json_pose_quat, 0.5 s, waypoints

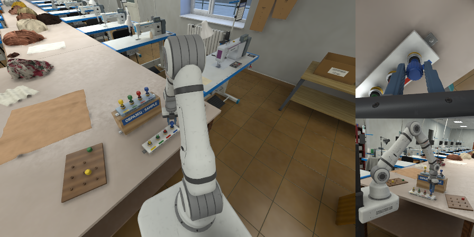R 522 -118 80, 0 0 -100, -36 -93 0, 30. Base. Camera -6 113 730, 61 -32 -73, -46 -89 0
{"arm": {"position": [0.522, -0.118, 0.080], "rotation": [0.001, -0.983, 0.182, 0.001], "gripper": 0.030}, "base": [0.000, 0.000, 0.000]}

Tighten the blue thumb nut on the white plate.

{"arm": {"rotation": [0.000, -0.917, -0.399, 0.001]}}
